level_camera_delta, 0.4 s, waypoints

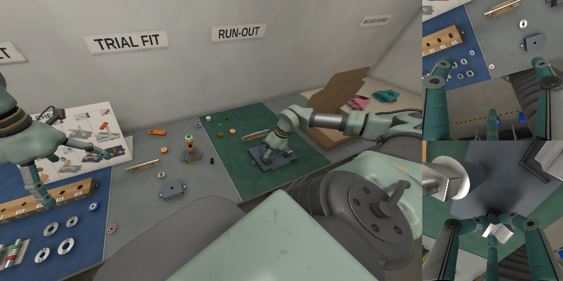R 276 565 421, -12 99 -2, 36 3 -93, 25, tips 0 -18 144, 19 10 145, -20 11 145. L -366 323 194, -1 100 0, 83 0 55, 142, tips 0 82 147, 71 -41 147, -71 -41 147. Base. Camera 614, 0 73 68, 100 0 0

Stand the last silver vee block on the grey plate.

R501504499497500487485t500520489i460483468m541483468 L500500499500500500500 B500500500
